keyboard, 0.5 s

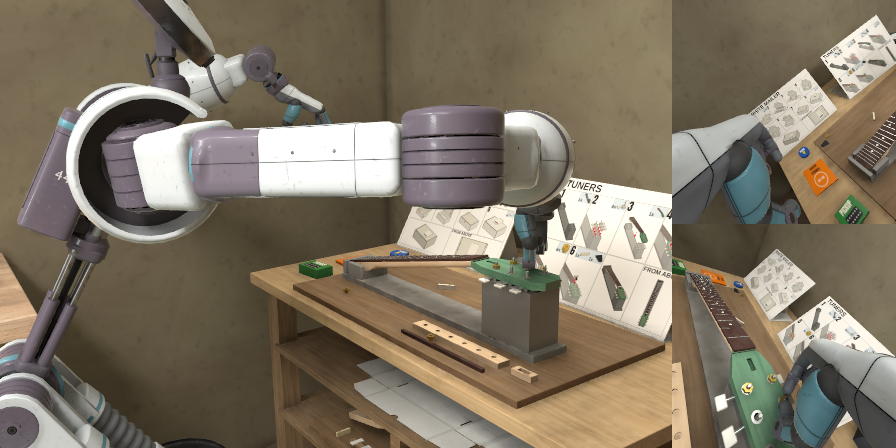R 361 397 1282, 0 100 -1, 36 1 93, 3, tips 24 41 133, 27 75 136, 8 54 93. L -82 215 1880, 1 100 0, -94 1 -35, 42, tips 22 -16 147, 21 -101 148, 9 -55 93. Base. Camera 566, -1 23 97, 100 4 0

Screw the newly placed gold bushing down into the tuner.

R> r1 w1 q11 x3 thumb 0 3 -2 index 1 -6 -2 middle 0 0 -2
